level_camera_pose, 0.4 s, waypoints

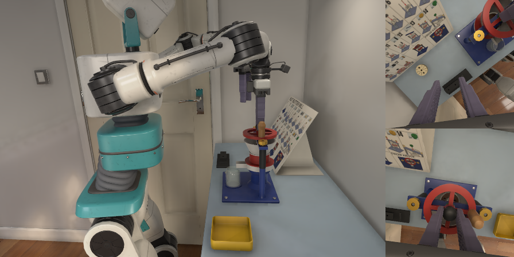R 227 249 879, 0 100 0, -12 0 -99, 27. L 221 187 1098, 0 100 0, -61 0 -79, 40. Base. Camera 495, -2 27 96, 100 6 0
R557562470500600500488500401027 L555547525500600500439500421040 B500500500

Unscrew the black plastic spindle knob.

R557562470500600500546500411042
